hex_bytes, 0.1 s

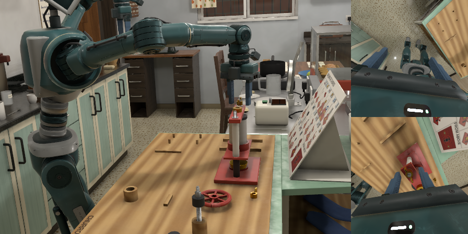R 187 334 1339, 0 100 0, 84 0 -55, 48. L -220 148 1811, 0 100 0, 36 0 -93, 110. Base. Camera 1442, -2 27 96, 100 6 0

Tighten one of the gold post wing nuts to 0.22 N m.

8068007FA7EB7F357E912800800800800800800000800800800
